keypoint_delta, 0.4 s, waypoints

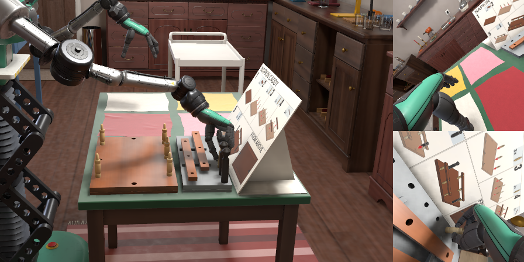R 89 586 1405, 6 87 -50, 99 0 11, 3, tips 15 33 124, 16 59 125, 7 44 70, -10 40 62, -21 40 56. L -199 415 1935, 1 100 0, -99 1 -12, 96, tips 15 12 123, 21 -106 124, 4 -106 125, -13 -107 122, -28 -104 102. Base. Camera 1406, 1 34 94, 100 -3 0

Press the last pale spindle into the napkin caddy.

R500500500504500501495500500t502511497i501491497m500500495r500501495l500501497 L500500500500500500500500500 B500500500
